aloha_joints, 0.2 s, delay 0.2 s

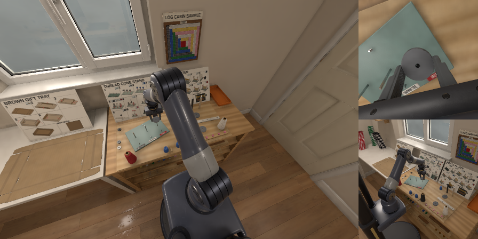R joints -13 55 71 0 54 13, 585 124 860, 1 0 -100, 0 -100 0, 49. Torso joints 513. Base. Camera 14 131 1533, 60 -19 -78, -31 -95 0
[-0.232, 0.954, 1.235, 0.000, 0.942, 0.232, 0.45, 0.513, 0.000, 0.000, 0.000]

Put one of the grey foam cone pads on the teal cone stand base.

[-0.231, 1.005, 1.236, 0.000, 0.889, 0.231, 0.44, 0.513, 0.000, 0.000, 0.000]
